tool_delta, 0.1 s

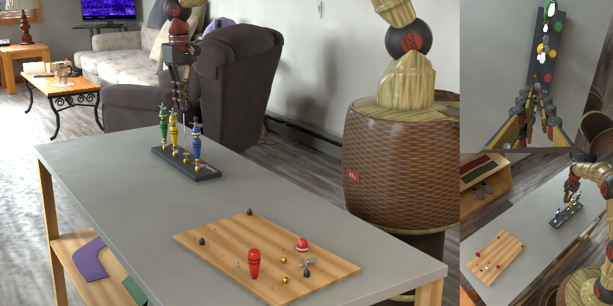R -154 413 1761, 0 100 0, 75 0 66, 9. Base. Camera 628, -1 31 95, 100 3 0

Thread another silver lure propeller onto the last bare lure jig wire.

R500500505500500497491
